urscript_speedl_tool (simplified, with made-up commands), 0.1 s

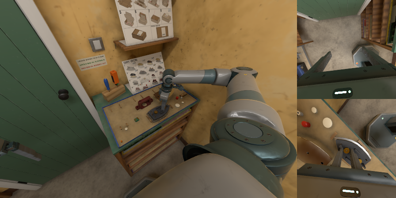R 114 562 487, 0 100 0, -36 0 -93, 28. L -533 479 89, 0 100 0, 83 0 56, 128. Base. Head -34 44. Camera 622, 0 70 71, 100 0 0

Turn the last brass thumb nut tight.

right: speedl(in_tool([0.000, 0.009, 0.000, -0.01, 0.01, -2.09]), a=5)
right: rq_move(199)
left: speedl(in_tool([0.000, 0.000, 0.000, 0.00, 0.00, 0.00]), a=5)
left: rq_move(0)
set_base([0.000, 0.000, 0.00])
set_head([0.00, 0.00])
